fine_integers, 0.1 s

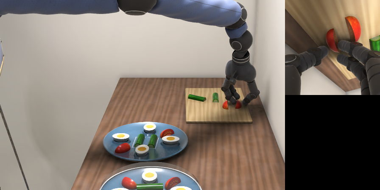R 1028 -181 888, 16 30 -94, -68 73 11, 17, tips 0 -20 176, 15 20 178, -15 20 178. Base. Camera 368 -1653 1529, 18 91 -36, 98 -20 -3
102801,-18110,88752,-10206,26720,3225,1719,0,-1982,17638,1517,1961,17783,-1517,2012,17771,0,0,0

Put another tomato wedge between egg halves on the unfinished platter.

102757,-18053,88644,-10205,26730,3266,989,0,-1602,17645,1517,1561,17783,-1517,1612,17771,-5,0,-3
